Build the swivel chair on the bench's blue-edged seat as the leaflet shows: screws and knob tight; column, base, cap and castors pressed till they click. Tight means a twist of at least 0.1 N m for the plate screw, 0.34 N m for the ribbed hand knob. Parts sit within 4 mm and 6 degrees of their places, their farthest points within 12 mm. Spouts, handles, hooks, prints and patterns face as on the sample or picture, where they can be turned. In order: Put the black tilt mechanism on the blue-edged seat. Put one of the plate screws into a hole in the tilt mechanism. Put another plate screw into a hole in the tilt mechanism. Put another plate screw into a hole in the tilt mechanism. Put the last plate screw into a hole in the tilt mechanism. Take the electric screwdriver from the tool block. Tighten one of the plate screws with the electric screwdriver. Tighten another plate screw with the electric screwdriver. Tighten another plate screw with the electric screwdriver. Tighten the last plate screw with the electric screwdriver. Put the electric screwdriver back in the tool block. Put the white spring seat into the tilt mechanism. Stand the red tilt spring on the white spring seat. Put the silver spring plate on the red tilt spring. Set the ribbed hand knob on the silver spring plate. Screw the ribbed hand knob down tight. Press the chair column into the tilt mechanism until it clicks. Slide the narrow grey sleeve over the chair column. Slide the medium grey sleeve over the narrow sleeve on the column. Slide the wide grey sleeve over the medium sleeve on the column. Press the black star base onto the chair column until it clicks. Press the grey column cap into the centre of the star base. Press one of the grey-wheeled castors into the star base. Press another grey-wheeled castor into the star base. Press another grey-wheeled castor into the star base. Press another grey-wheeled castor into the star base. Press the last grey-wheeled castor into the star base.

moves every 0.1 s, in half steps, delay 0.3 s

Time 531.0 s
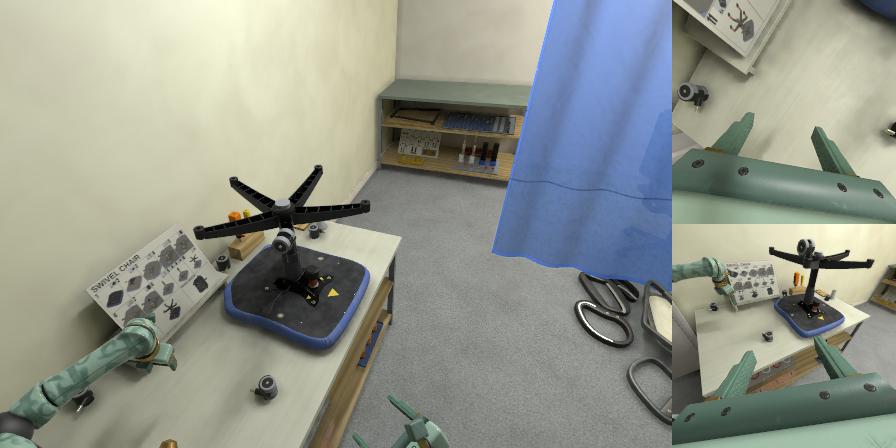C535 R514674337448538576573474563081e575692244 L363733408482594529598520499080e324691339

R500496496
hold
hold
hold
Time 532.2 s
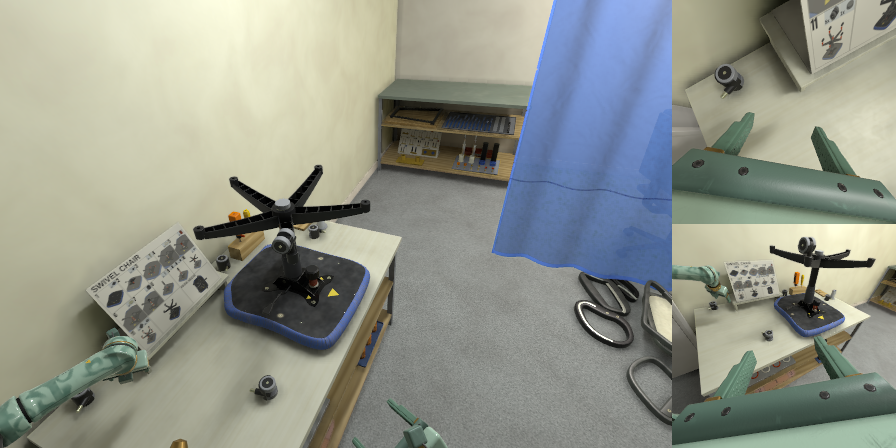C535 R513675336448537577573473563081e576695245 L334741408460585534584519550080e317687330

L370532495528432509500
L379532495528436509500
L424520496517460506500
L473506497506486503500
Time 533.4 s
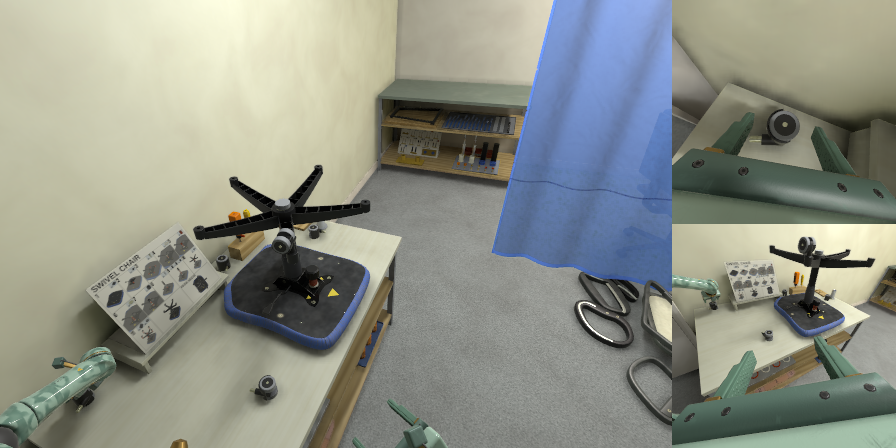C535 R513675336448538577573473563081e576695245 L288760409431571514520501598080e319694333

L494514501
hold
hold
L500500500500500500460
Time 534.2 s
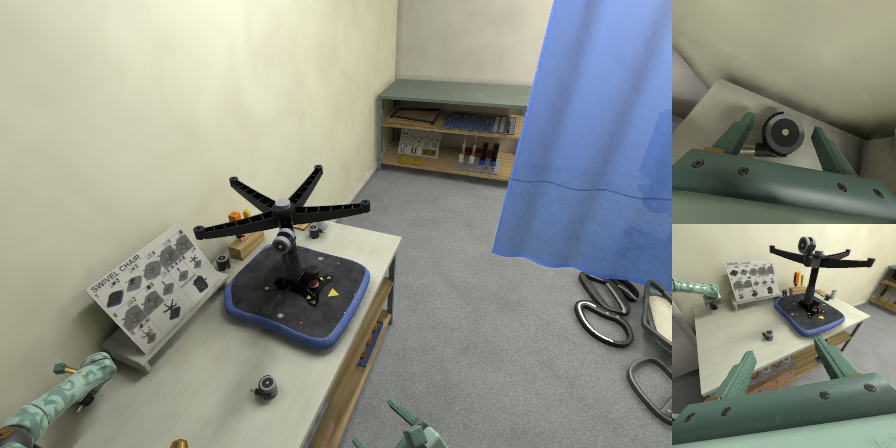C535 R513675336448537577573473563081e576695245 L284767410431571513519501598065e322700335

L500482500500500500490
L500464500500500500490
L499442498
L499432498
L502452499
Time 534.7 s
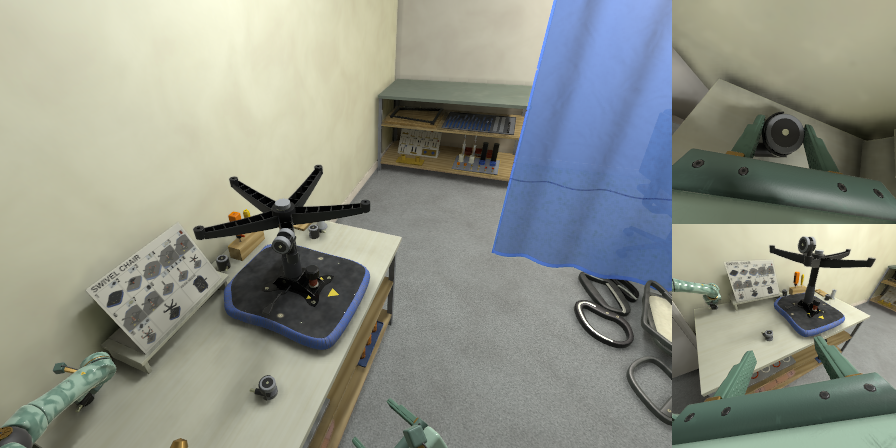C535 R513675336448538577573473563081e576695245 L284766410431571513519501598053e321699335

L500482500
hold
hold
hold
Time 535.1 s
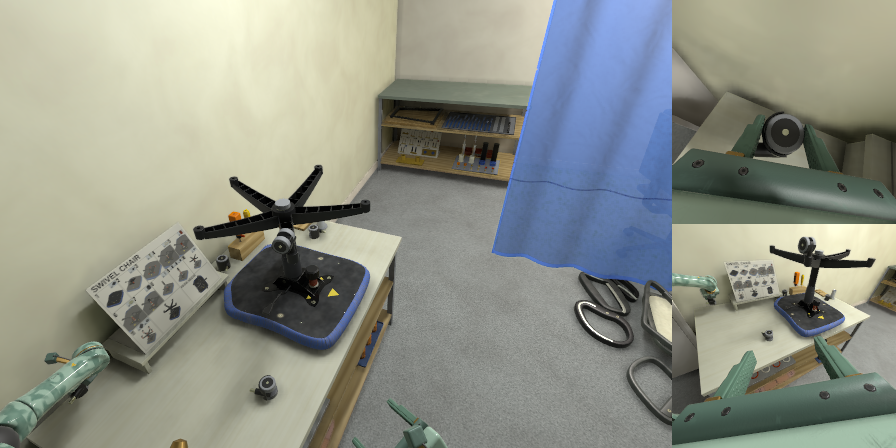C535 R513675336448537577573473563081e576695245 L284754410431571513519500598053e319694333

hold
hold
L501498497
hold
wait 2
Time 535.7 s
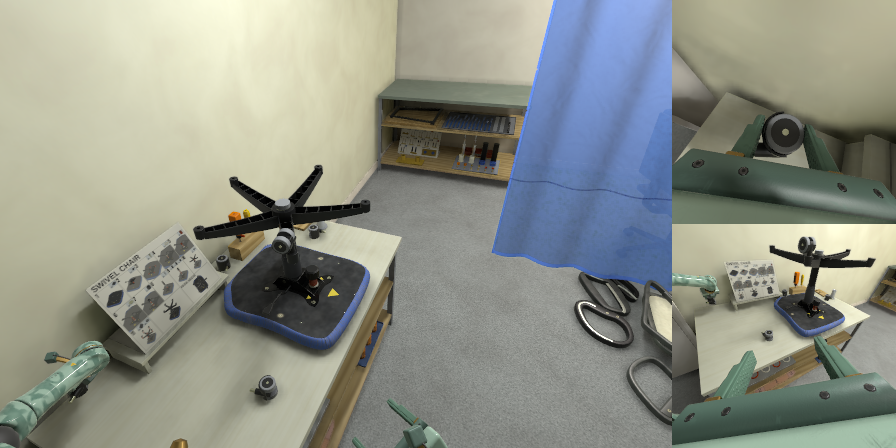C535 R513675336448537577573473563081e576695245 L284754410431571513519501598053e319694333

L532458511507500496500
L564418523515502489500
L578400526518504487500
L576402527520504486500
L575402530520504486500
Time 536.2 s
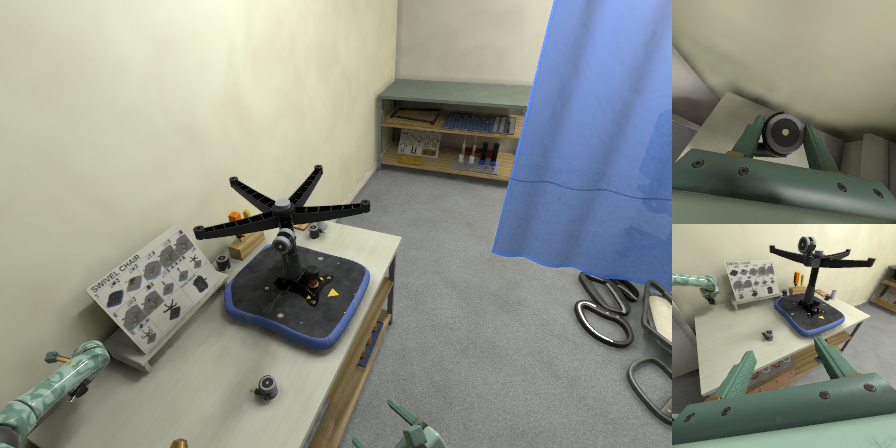C535 R513675337448538577573473563081e576695245 L286752411432571514519499598053e319693333

L577400532522506487500
L579400535525508488500
L576400539527508487500
L572400544529508486500e516502528
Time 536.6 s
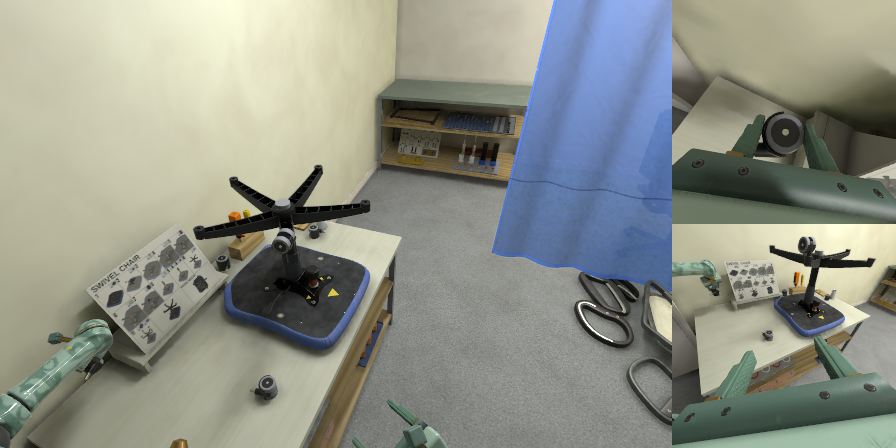C535 R513675336448538577573473563081e576695245 L302731417439575526521483596053e318689332

L569400547531510486500e521502532
L568400553535510489500e529510538
L568404557537508488500e535510544
L566406561537508488500e543506549
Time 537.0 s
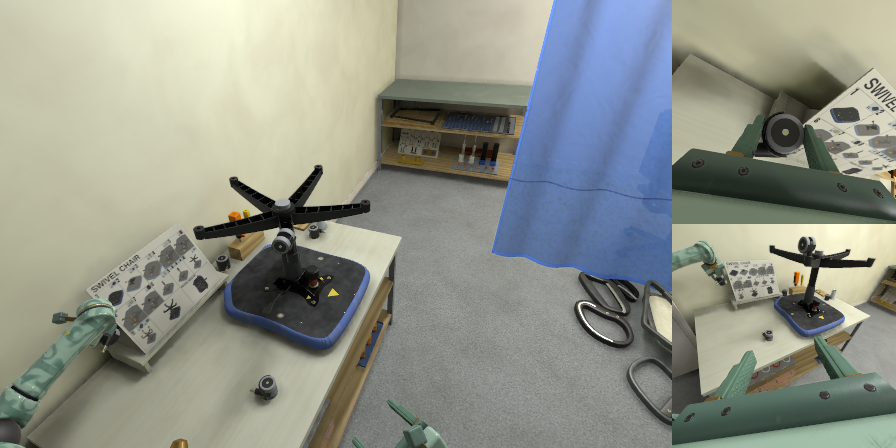C535 R513675336448538577573473563081e576695245 L319710425449574544523463590053e321690336

L567404567537510488500
L565406571540508488500
L564406569541506487500
L566408573541506487500
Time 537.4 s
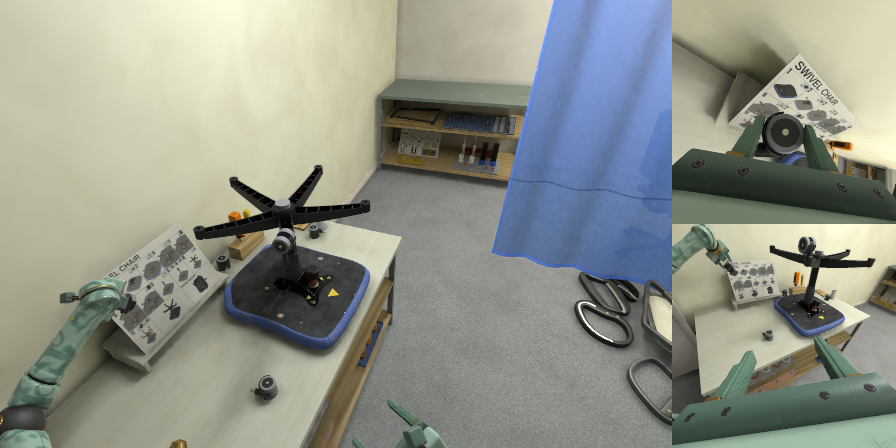C535 R513675336448538577573473563081e576695245 L333690438459564565524439576053e329691346

L567408574541506487500
L567412574544506488500e555480535
L570414575547506489500
L573420578547506489500
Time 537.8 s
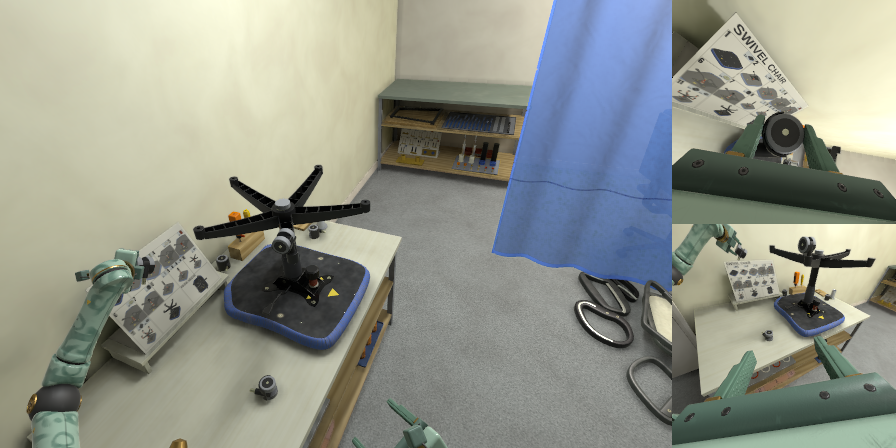C535 R513675336448538577573473563081e576695245 L347670453468547582521419555053e341691358

L577430580550506490500
L579454583552508493500
L577478580551508496500
L551494551532508500500
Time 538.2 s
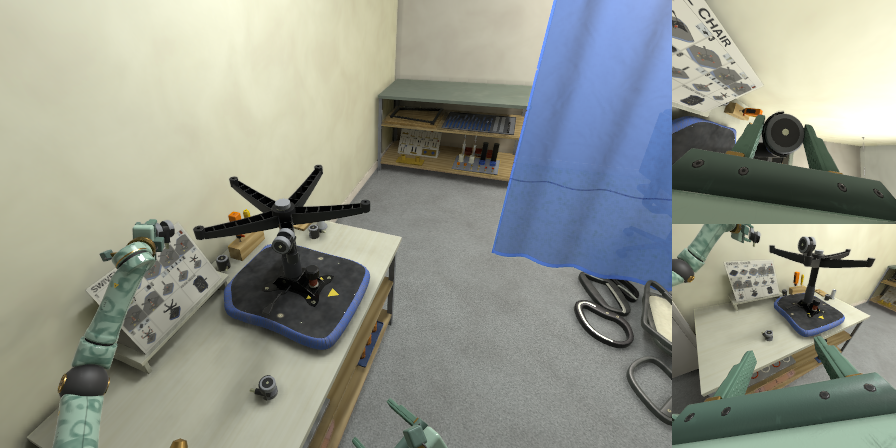C535 R513675336448538577573473563081e576695245 L361653470474522594514404526053e355686366

L521500516
hold
hold
L498510501
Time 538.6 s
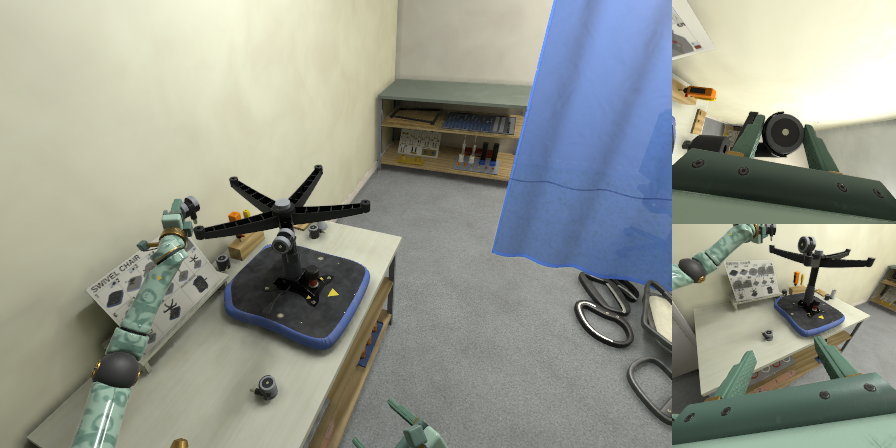C535 R514676337448538577573473563081e576695245 L376647486479492597512401495053e370684370

L497518499499500498500e490508499
L496518498e487508498
L496514498
L499508498
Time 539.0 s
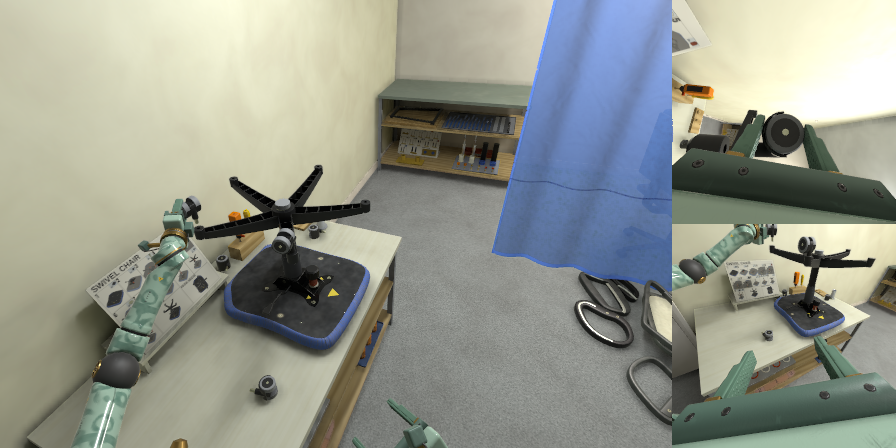C535 R513675336448537577573473563081e576695245 L376648486480492598512401494053e370685370

L499502498
hold
hold
hold
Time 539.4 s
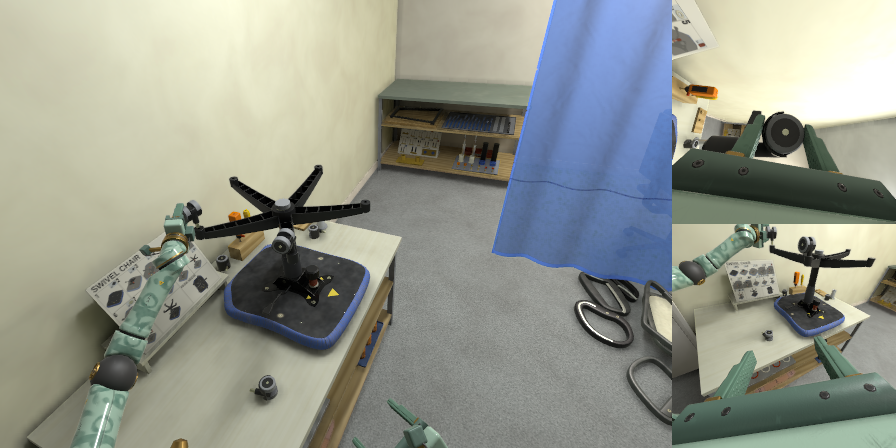C535 R513675337448537577573473563081e576695245 L376651486480492598511401495053e368687370

hold
L499496498
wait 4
L501502497
L501506497
L499508498
L499510498
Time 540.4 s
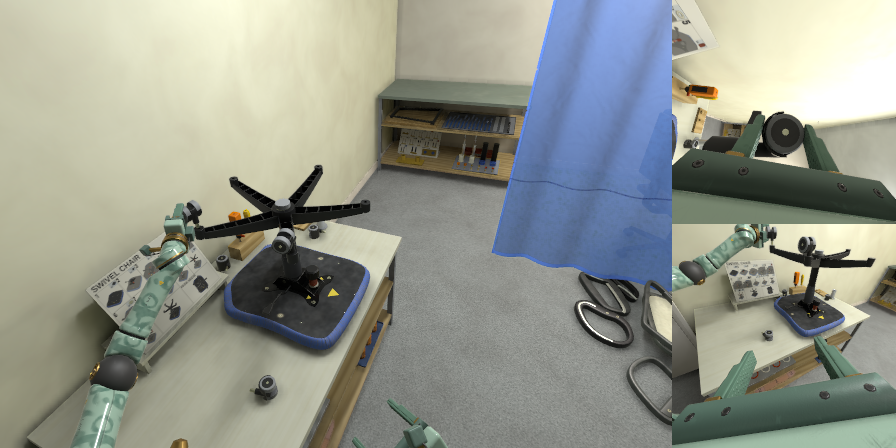C535 R513675336448537577573473563081e576695245 L376651486480492598511401494053e368687370

L497512499
L499510498
L499508498
L500508500
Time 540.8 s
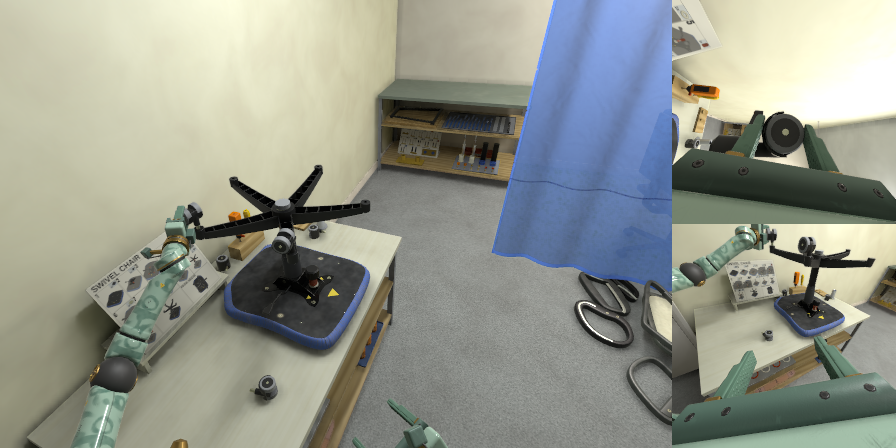C535 R513675336448537577573473563081e576695245 L376653486480492598511401494053e367688370

L499508498
L499506498
hold
hold
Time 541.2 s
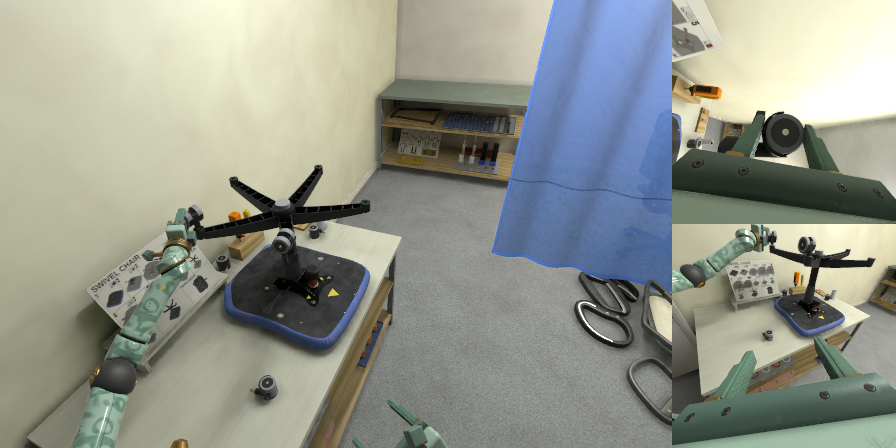C535 R513675336448537577573473563081e576695245 L376655486480492598511401494053e366690369

L497504499
L497510499
L498514501
L498518501
R498500501 L499524503
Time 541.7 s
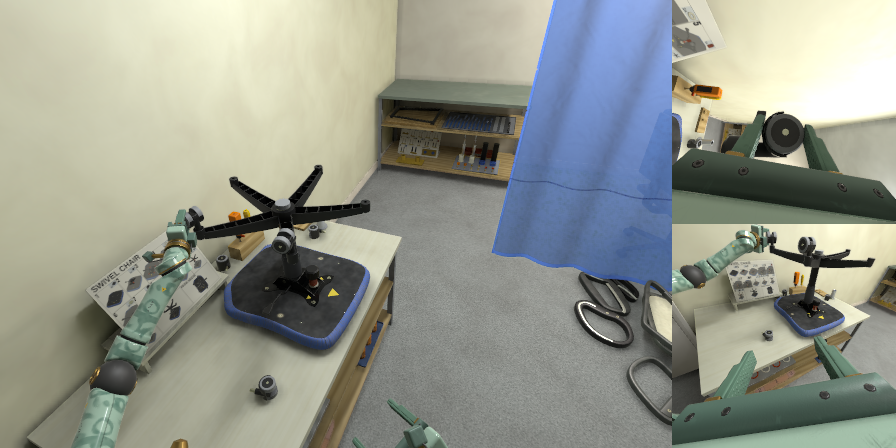C535 R513675336448537577573473563081e576695245 L376656485480492598511401494053e366691369

L499526503
L499526503
hold
hold
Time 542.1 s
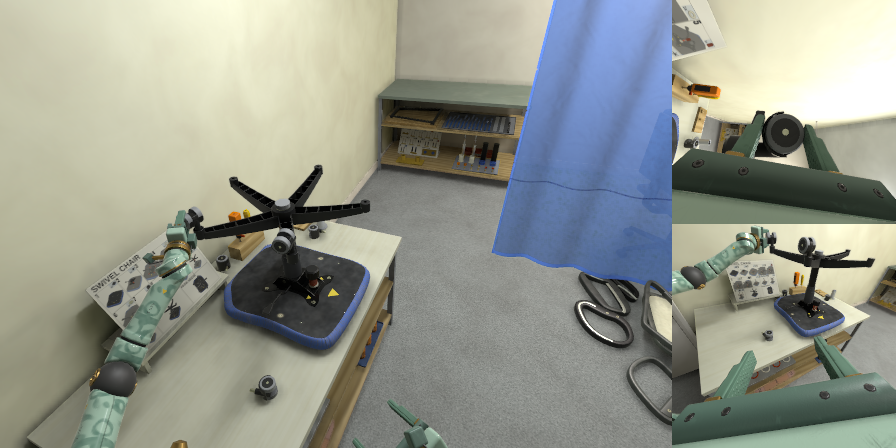C535 R514675336448537577573473563081e576695245 L376657485480491597510401493053e366692369

L499520503
L499514503497500502515
hold
L498510501
hold
L500498496
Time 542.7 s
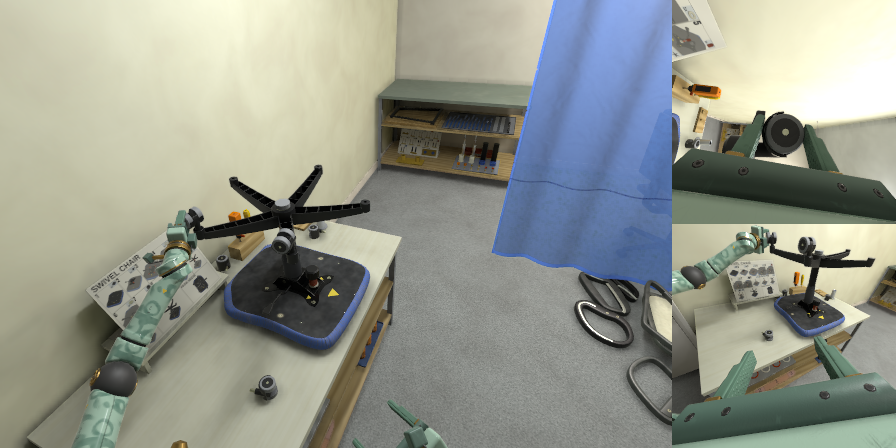C535 R513675336448537577573473563081e576695245 L376657485480491598511401493059e366692369

L504490475
L510484450498500504500e462512487
L520490439485504522500
L529506446473508541500
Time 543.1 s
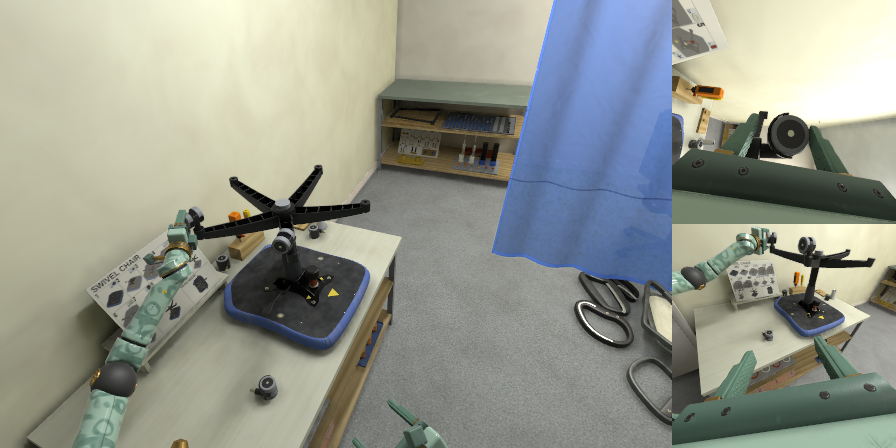C535 R513675336448537577573473563081e576695245 L376658485480492598511401494068e366692369

L535526461464514553500
L538542473461516560512
L540552477459520561500
L542560477459522561500e495482499
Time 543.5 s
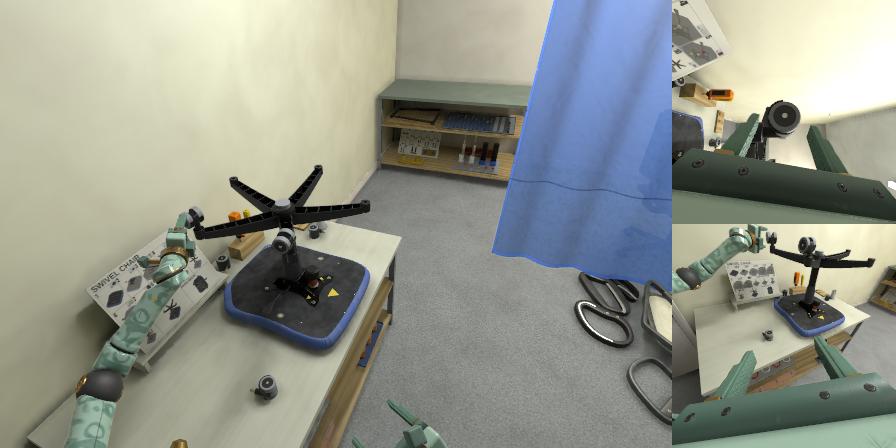C535 R513675336448537577573473563081e576695245 L380657475483499599526404504068e358694366

L547564473461524560500
L547568470463526559500
L549570469462530557500
L548572467462530557500
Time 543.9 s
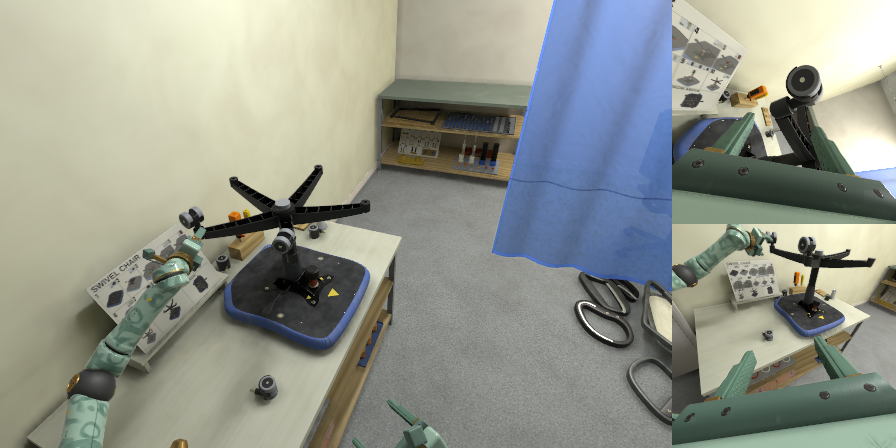C535 R513675336448537577573473563081e576695245 L388668469492523597566428522080e355691365

L548574463463532556500
L547574461464534553500
L547574458464538553500
L547576458462540554500e531498510
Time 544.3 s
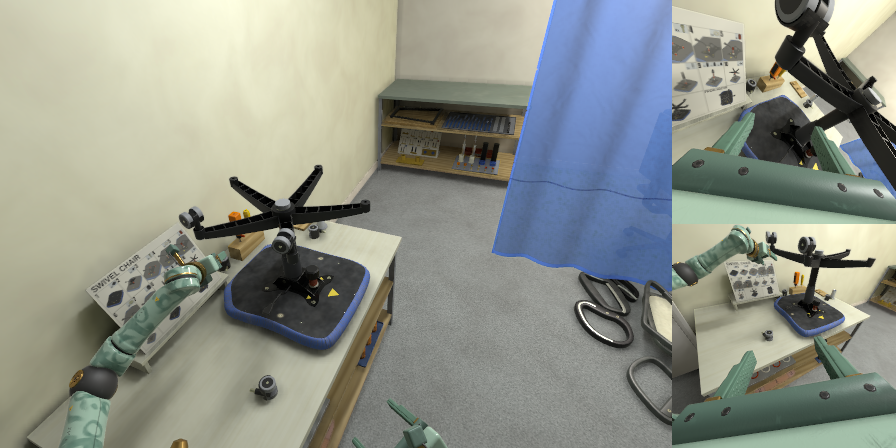C535 R513675336448537577573473563081e576695245 L399683463496547588593470520080e357690366

L546576457463540552500e534496510
L544576453462540550500
L543578451462542550500
L543576451463544547500
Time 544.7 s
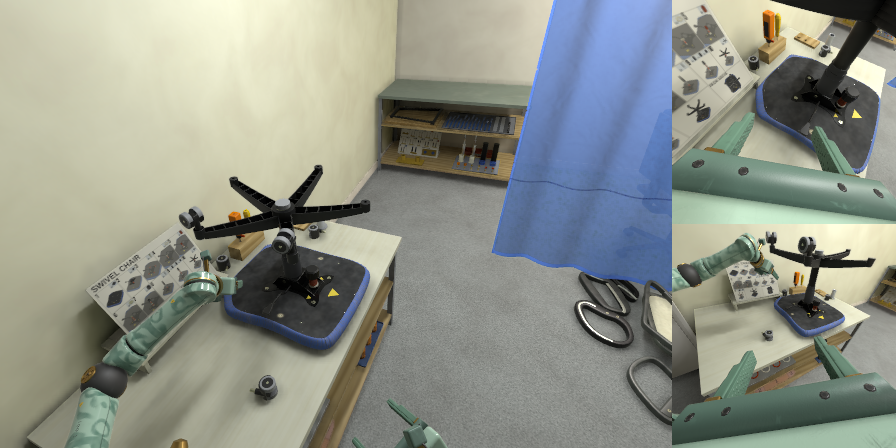C535 R513675336448537577573473563081e576695245 L409699455496567574599512495080e363690368

L541576448462546546500
L539576447462548546500
L539574447461548544500
L538574446460548542500
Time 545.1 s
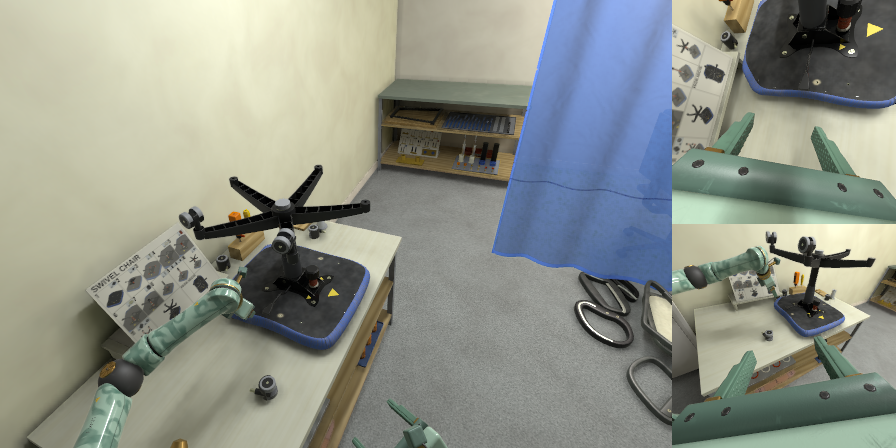C535 R513675336448537577573473563081e576695245 L419716445488582555582540458080e371691370

L536574442459548540500
L535572440459550540500
L535568440459552538500
L534568439457552537500
